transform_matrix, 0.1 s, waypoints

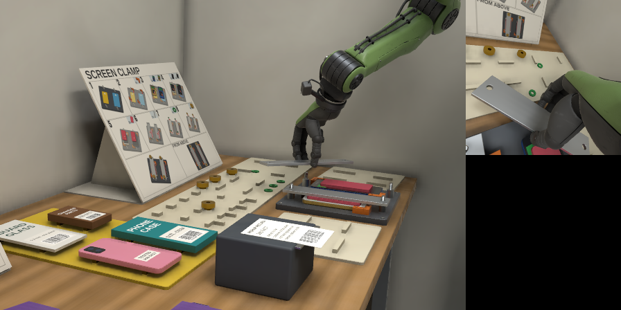R 193 -437 77, 3 8 -100, -5 -100 -8, 39, tips 15 20 124, 24 73 125, 6 73 125, -10 42 56. Base. Camera 865 667 345, -40 -90 -20, -92 40 4
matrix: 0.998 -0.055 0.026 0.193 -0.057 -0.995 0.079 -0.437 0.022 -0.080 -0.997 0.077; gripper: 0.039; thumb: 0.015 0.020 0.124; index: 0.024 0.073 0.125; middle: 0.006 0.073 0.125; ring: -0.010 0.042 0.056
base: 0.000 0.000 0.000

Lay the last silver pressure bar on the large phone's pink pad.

matrix: 0.957 -0.287 0.030 0.165 -0.289 -0.956 0.055 -0.422 0.012 -0.062 -0.998 0.077; gripper: 0.025; thumb: 0.017 0.041 0.119; index: 0.023 0.063 0.123; middle: 0.006 0.064 0.123; ring: -0.010 0.042 0.057
